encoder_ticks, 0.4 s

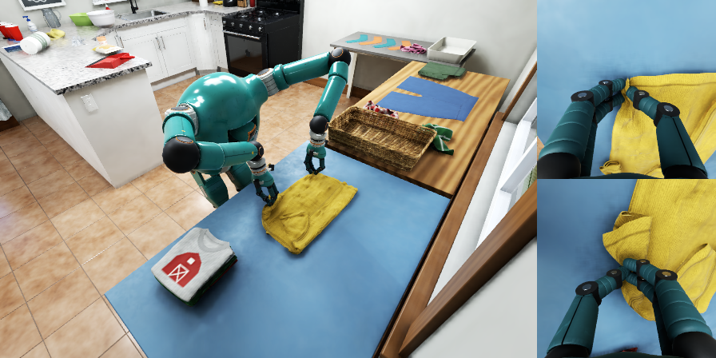R joints 124 62 -106 136 69 -63 91, 400 -113 802, 23 6 -97, 94 25 24, 0, tips 0 -4 146, 12 3 147, -12 5 147. L joints 134 64 -120 123 -86 54 78, 426 161 800, 2 0 -100, 100 -1 2, 0, tips 0 8 147, 12 -9 148, -12 -9 147. Torso joints 387. Base. Camera 913 -640 1574, -52 54 -66, 73 68 -3
3455,2752,837,3595,2832,1335,3086,0,0,-4,146,12,3,147,-12,5,147,3568,2774,681,3444,1075,2660,2941,0,0,8,147,12,-9,148,-12,-9,147,387,0,0,2048

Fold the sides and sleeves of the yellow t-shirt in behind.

3466,2756,841,3588,2864,1339,3053,0,0,22,130,12,-17,136,-12,-18,135,3571,2779,681,3449,1076,2663,2941,0,0,-22,129,12,14,136,-12,13,136,387,0,0,2048
